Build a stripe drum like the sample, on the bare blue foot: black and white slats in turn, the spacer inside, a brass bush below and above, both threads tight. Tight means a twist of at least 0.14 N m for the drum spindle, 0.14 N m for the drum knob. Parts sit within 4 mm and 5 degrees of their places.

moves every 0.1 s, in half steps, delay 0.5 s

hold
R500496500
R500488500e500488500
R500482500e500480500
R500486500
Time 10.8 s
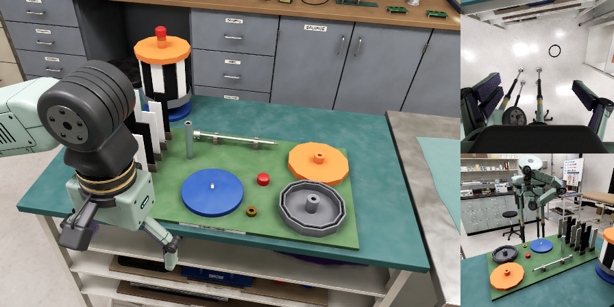C541 R468607322500600500595500470120e389585339

hold
hold
R500500500
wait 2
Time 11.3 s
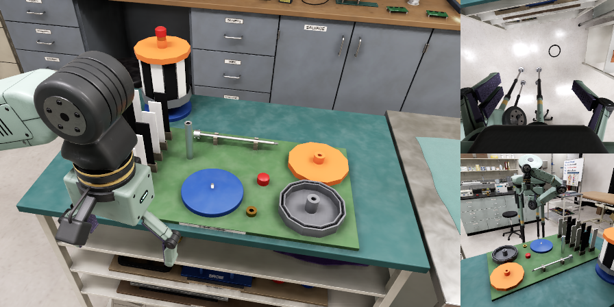C541 R468605322500600500595500470120e389582339

B505501500
B516503501
B531505503
B545508504
B555510505
B559511505
B560510505
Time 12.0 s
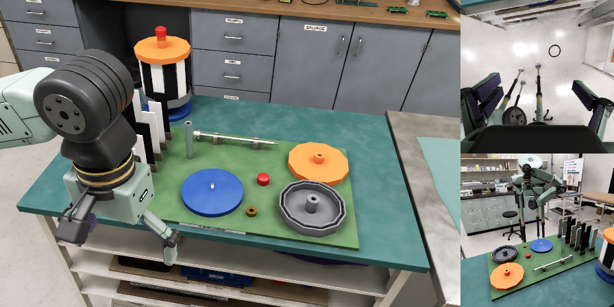C541 R468604323500600500595500470120e389582341

B556510505
B548509505
B537507504
B523504502
B509501500
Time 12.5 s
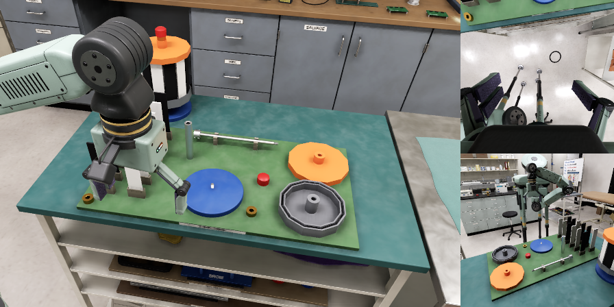C541 R470605350500600500596500472120e390583369

hold
hold
hold
hold
hold
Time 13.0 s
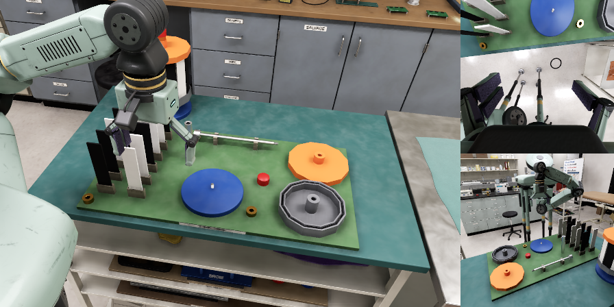C541 R471605372500600500596500473120e391583386

R500500500500498500460
R504508509496486502460
R508516518493472503460
R515530535486446504460
R524542549482422504460e499512507
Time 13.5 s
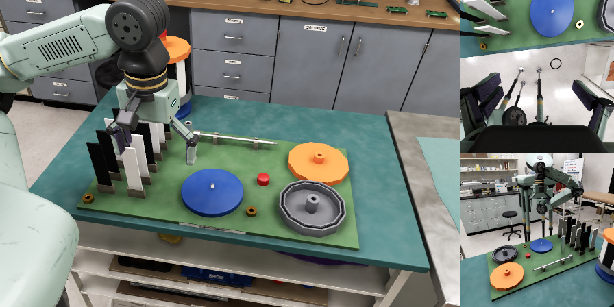C541 R471605371500600500596500473120e391583386

R527550556478410501460e497528517
R529554560475402498460e491544524
R530550557477400493460e476542515
R531546554480400489460e468548512
R529544551484398488468e461552506
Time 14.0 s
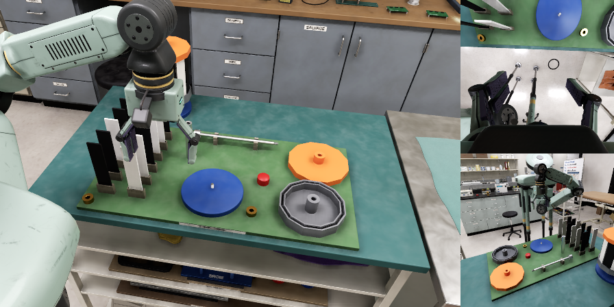C541 R473609376499600493600502502095e391582385

R527540545487400486500e455544496
R526536543490400483500e446520478
R527536545494398481500e448512473
R526534543497398479500e455508472
R526536543500398480500e467508480
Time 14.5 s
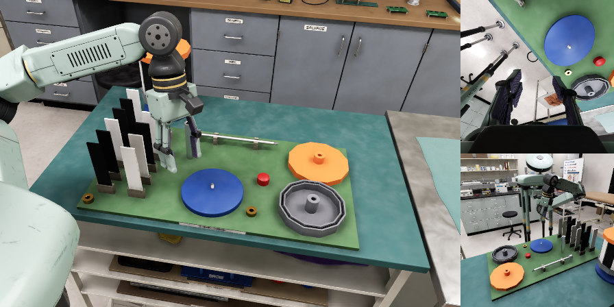C541 R481622391518596477561507579049e385594390

R524532544504400481500e481480476
R524532544506400480500e501440467
R520530539510406483500e522436480
R518530536511410486500e545474517
R521530539514410487500e574518559
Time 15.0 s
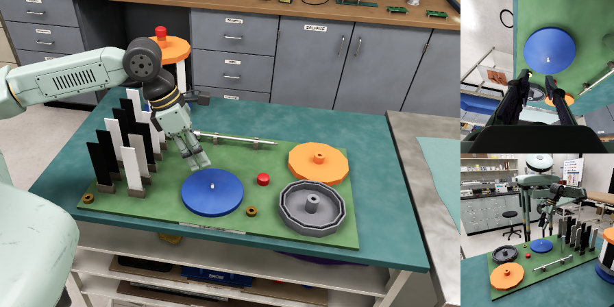C541 R488633403544590501475511596031e374598384

R521532543517404488500e608546586
R521532543520398491500e645554591
R520532541522396495500e667524566
R522534540522394499500
R520530541521396504500e679492515
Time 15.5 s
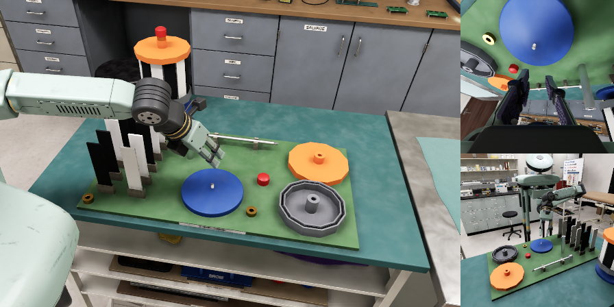C541 R494641414537582544412516545031e383591386

R523522547518402505500
R525514557515410504500e649526495
R528506564510422502500e628518483
R531496569504436498500e609508474
R531486574502448495500e603510470
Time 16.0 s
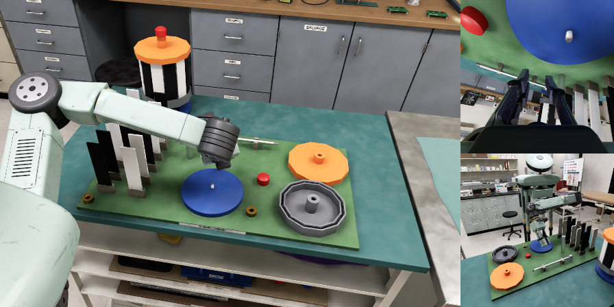C541 R499651426485571569411520460031e424597401

R529484570501458493500e594520469
R526484563501466493500e590530467
R521488548502476495500e579532467
R516492532503484497500
R510494517
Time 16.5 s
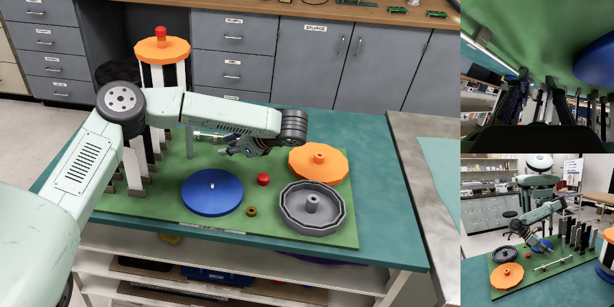C541 R506653442440566545460524412031e457601397

hold
hold
R500506500500500500500
R500514500
R500524500
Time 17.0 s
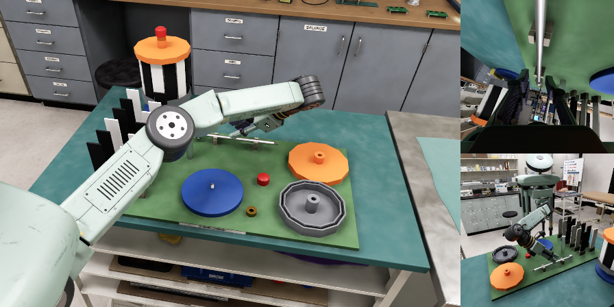C541 R511650455433569528486525404031e476610389

R498532501
R498534501
R500532500
R499524498
R499514498
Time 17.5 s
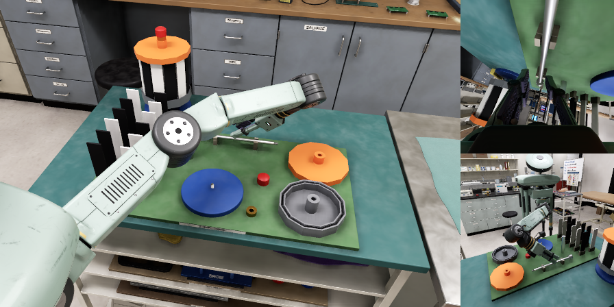C541 R511652456433568529485526404031e476611389

hold
hold
R500500500500502500470
hold
hold
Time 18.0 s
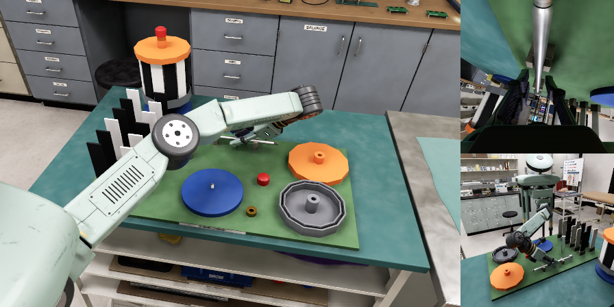C541 R511660456433568529485526405031e475613391

hold
hold
hold
hold
hold
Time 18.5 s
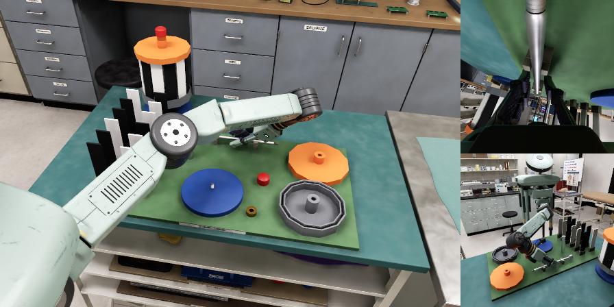C541 R511660456433568529484526405019e474613391

R500488500
R499474498498500496500
R496452486495504483500
R491438469490512467500
R484430450483518446500
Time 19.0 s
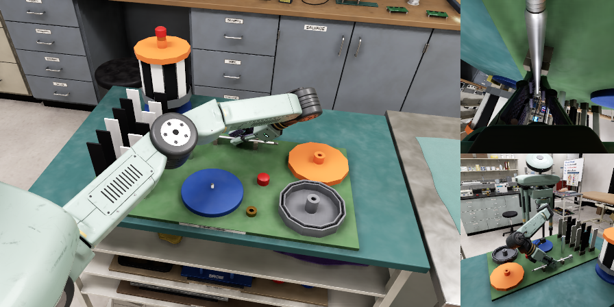C541 R511660456433568529484526405010e474613391

R481432436475520433500
R478430426470522422500
R480430419465522417500
R479428413464520413500
R476428412462518414500
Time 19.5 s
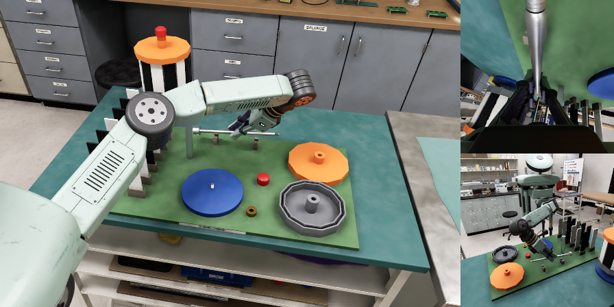C541 R509649450453583529482523404010e455598396

R471436414463516422500
R465448411466514428500e367616491
R464468418470512443500e395614485
R465486430476508460500e424594481
R473496449483506477500e451562482
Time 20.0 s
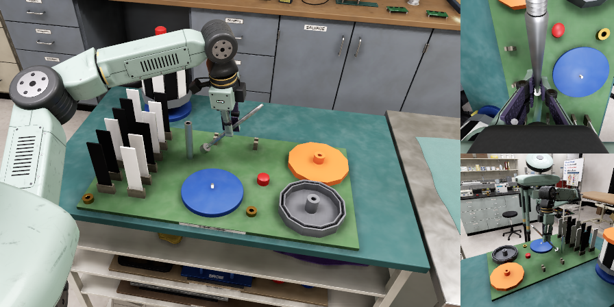C541 R504631429527596505476511403010e405596398

R480502465490504487500
R489502481495502493500
hold
hold
hold
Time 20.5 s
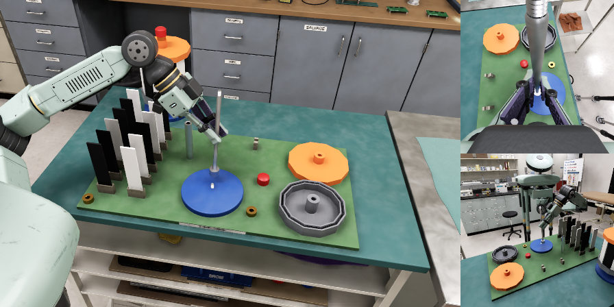C541 R495624410566573481471501404010e379620394

R502500499501502502500
R502502499
R502506499
R500508500
R500512500
R500516500
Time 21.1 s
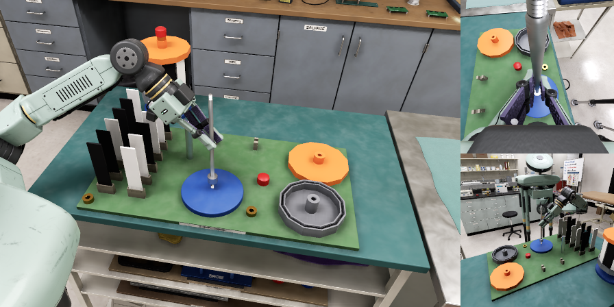C541 R493624407567571479470500404010e377623393

R500514500
R500510500
hold
hold
R500502500501500502516
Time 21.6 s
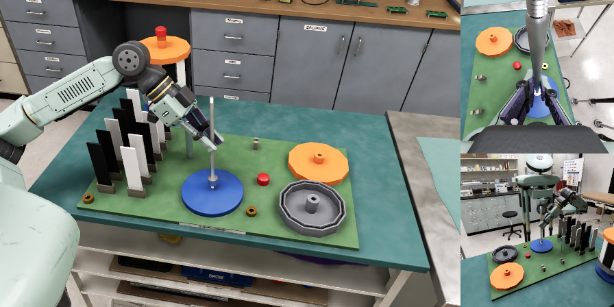C541 R494627407567572479470500405010e377624393

hold
R500502500500500500500
hold
hold
hold
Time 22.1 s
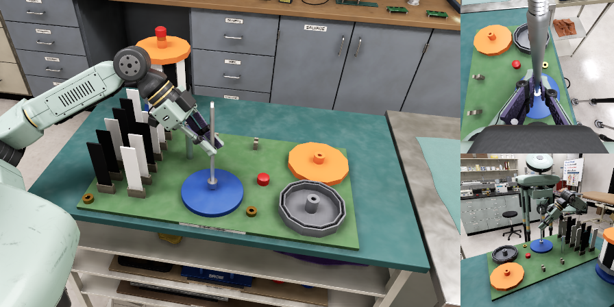C541 R494628407567571479470500405010e376624393

R500498500
R500492500502500504500
R500484500502498510500
R500470500506496519500
R502456499508496527500
R504448498512494541500
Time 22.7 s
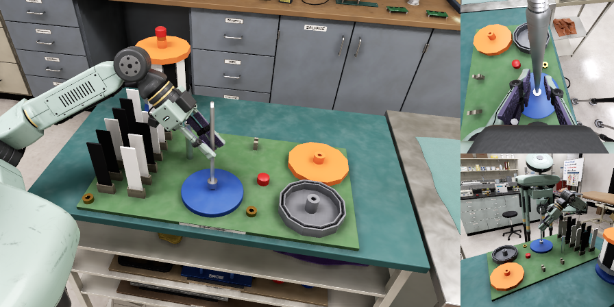C541 R494629407566572479470500405026e376625393

R504452498515492553500e580370497
R505462498516490565500
R504474498516488570500
R504484498515490559500
R501494497511494539500
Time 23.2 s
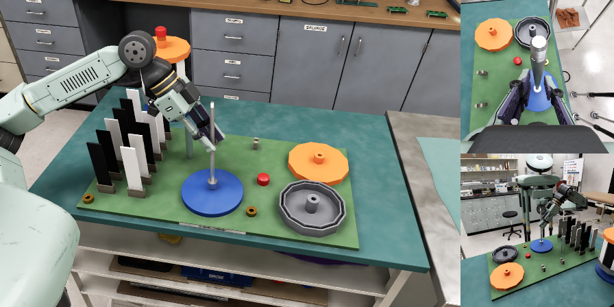C541 R494621407555582484472500404026e384606393

R498500501504496520500
hold
hold
hold
hold
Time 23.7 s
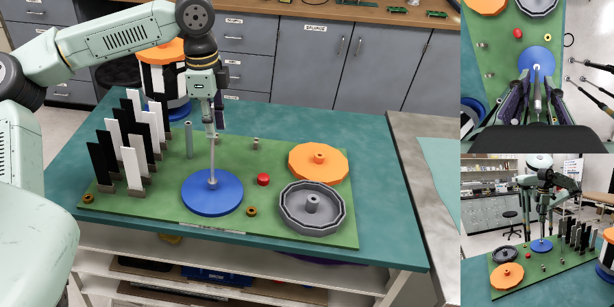C541 R495613406505600499481500402026e408579389

R500500500500500500474
hold
hold
hold
hold
hold
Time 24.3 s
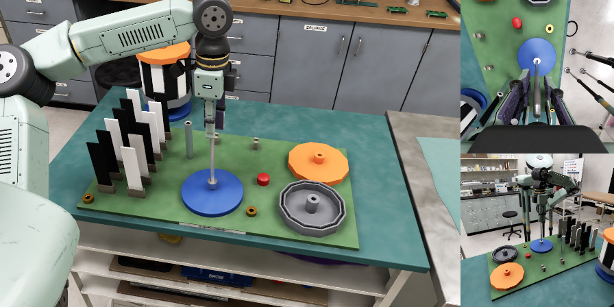C541 R495613406500600500482500402025e410578389

R500500500500506500500
R500500500500534500500
R500500500500568500500
R500500500499594498500e508542529
R500500500499610498500
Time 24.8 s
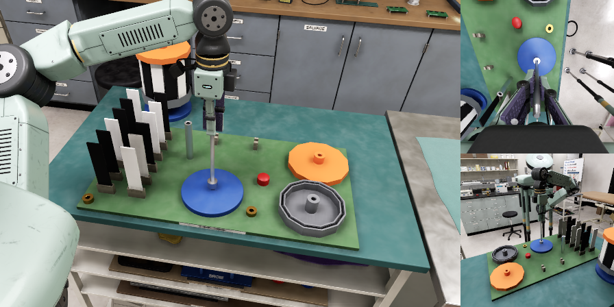C541 R495613406500600500482500402008e410578389

R501500502500618500500
R501500502502622499500
R501500502499622498500e509528516
R501500502499618498500e507518510
R501500502500618500500e501502502
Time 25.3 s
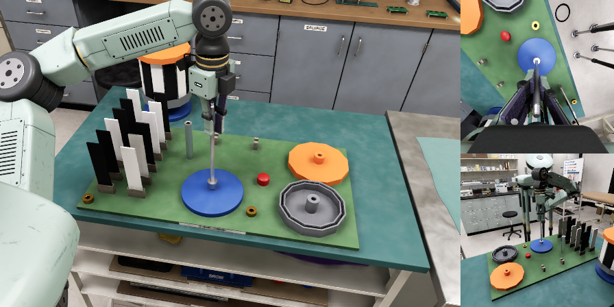C541 R494613406500600499427500432007e411585394

R501500502502620499500e500500500
R501500502500622500500e500500500
R503500501500620500500e499498498
R503500501500620500500e501504502
R503500501499620498500e499498498
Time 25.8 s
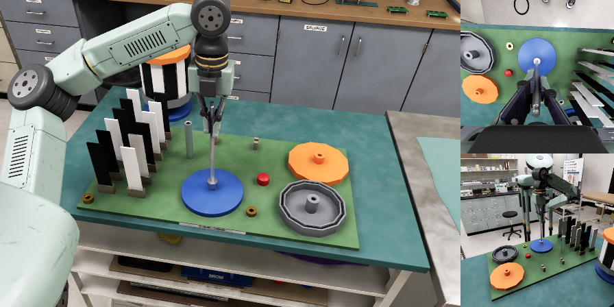C541 R494613407500600500406500534007e414592398

R503500501499620498500e500502500
R503500501500620500500e499498498
R502500499500622500500e500498500
R502500499500620500500e500500500
R502500499499618498500e499498498
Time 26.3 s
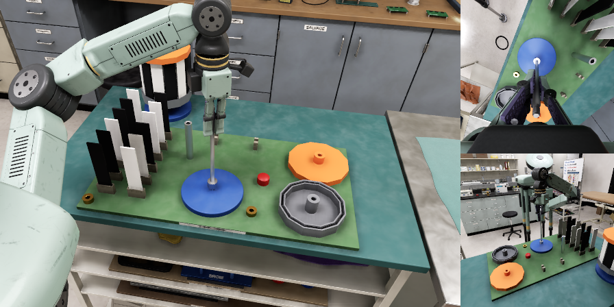C541 R495614407500600500487500599007e414592398

R502500499499618498500e501504502
R502500499500622500500e500498500
R502500499500620500500e503500501
R500500500500620500500e500500500
R500500500500620500500e497498499
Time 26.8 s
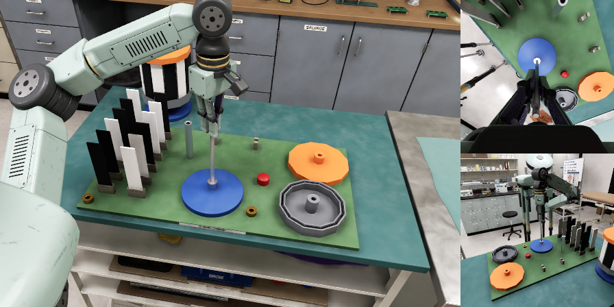C541 R495614407500600500581500558007e414591398

R500500500500618500500e500502500
R500500500500616500500
R500500500500598500500e506518508
R500500500499570498500e502506504
R500500500499538498500
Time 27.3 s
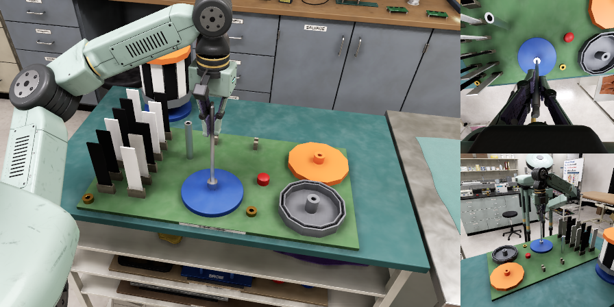C541 R495614407500600500588500453007e414592398

hold
hold
hold
R500500500500500500513
hold
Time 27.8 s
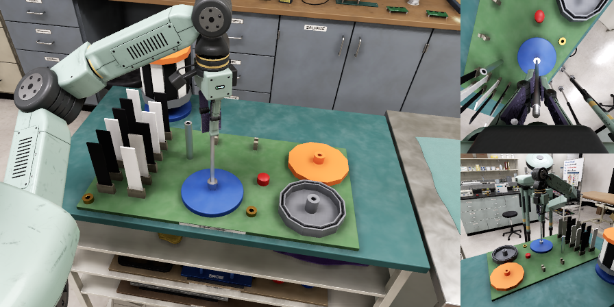C541 R495614406500600500533500405007e415594399

hold
hold
hold
hold
R501500502500480500500
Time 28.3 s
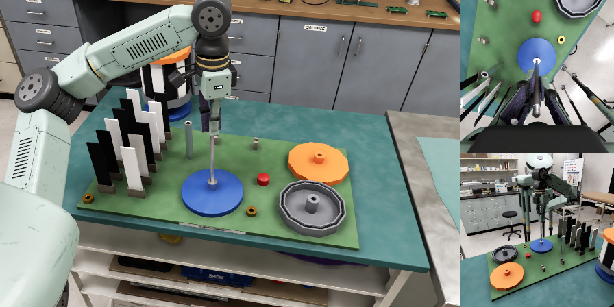C541 R495614406500600500532500405014e415594399

R503500501500448500500
R500500500500416500500
R500500500500394500500e483458477
R500500500500382500500
R501498502500378500500
R501500502500378500500e494478487
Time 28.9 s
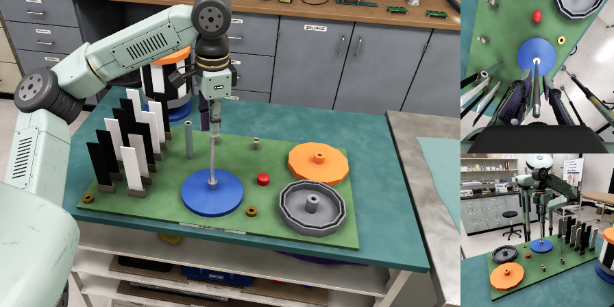C541 R495614407500600500541500409020e415593399

R501500502500376500500e498490495
R500500500500380500500e498496496
R498500501500380500500e500502500
R498498501500378500500e499506503
R499500503500378500500e500500500
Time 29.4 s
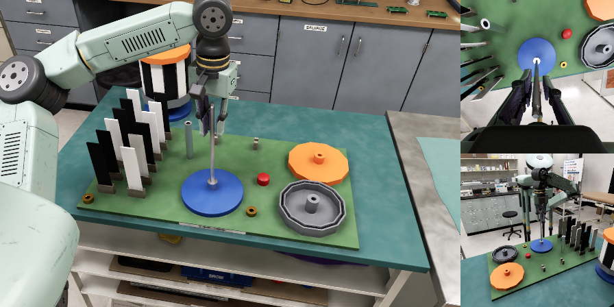C541 R495614407500600500599500486020e411583393

R500500500500380500500e501502502
R500500500500376500500e497498499
R500500500500376500500e497496497
R497500499500378500500e498502501
R497500499500380500500e499506503
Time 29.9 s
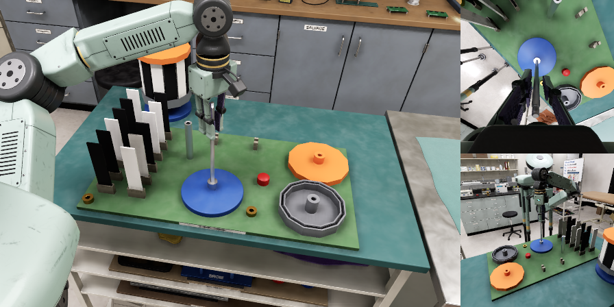C541 R495614407500600500557500582020e411583393

R498500501500378500500e500500500
R500500500500380500500e501500502
R499500498500378500500e499496498
R499500498500378500500e500494496
R499500498500376500500e502500499
